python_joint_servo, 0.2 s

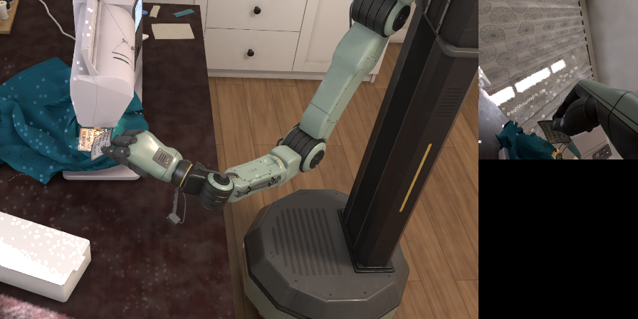R joints -40 23 85 -96 -63 57, 724 236 146, 74 -57 -37, 48 6 87, 0, tips 19 47 150, 22 63 151, 8 54 76, -14 52 67. Torso joints 451. Camera 656 1301 1166, -16 -71 -69, -99 11 12
arm.servo_j([-0.700, 0.410, 1.479, -1.678, -1.100, 0.995])
arm.gripper.move(0.000)
arm.move_thumb(0.019, 0.047, 0.150)
arm.move_index(0.022, 0.063, 0.151)
arm.move_middle(0.008, 0.054, 0.076)
arm.move_ring(-0.014, 0.052, 0.067)
torso.move(0.451)

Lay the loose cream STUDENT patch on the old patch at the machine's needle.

arm.servo_j([-0.649, 0.415, 1.466, -1.670, -1.052, 1.012])
arm.move_thumb(0.020, 0.062, 0.145)
arm.move_index(0.024, 0.050, 0.147)
arm.move_ring(-0.014, 0.051, 0.067)
